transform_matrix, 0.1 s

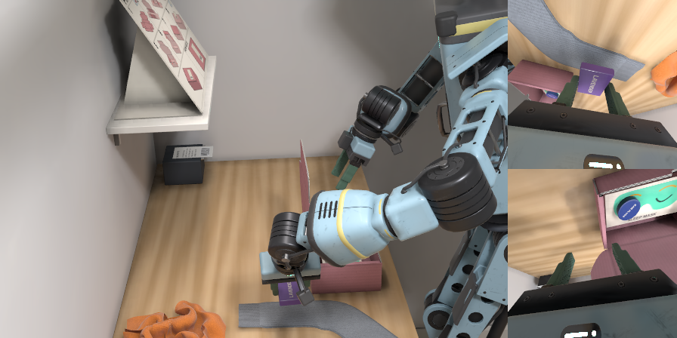R 329 33 925, 45 11 -88, -23 97 1, 70. L 390 418 870, 9 -49 -87, 97 25 -3, 49. Base. Camera 188 1580 1716, 20 -88 -44, -98 -20 -5
right matrix: -0.862 -0.231 0.452 0.329 -0.201 0.973 0.115 0.033 -0.466 0.008 -0.885 0.925; gripper: 0.070
left matrix: -0.232 0.968 0.093 0.390 0.838 0.247 -0.487 0.418 -0.494 -0.035 -0.869 0.870; gripper: 0.049
base: 0.000 0.000 0.000

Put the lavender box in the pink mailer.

right matrix: -0.863 -0.228 0.451 0.329 -0.200 0.974 0.109 0.032 -0.464 0.004 -0.886 0.925
left matrix: -0.239 0.968 0.079 0.341 0.832 0.246 -0.497 0.437 -0.500 -0.053 -0.864 0.883; gripper: 0.046
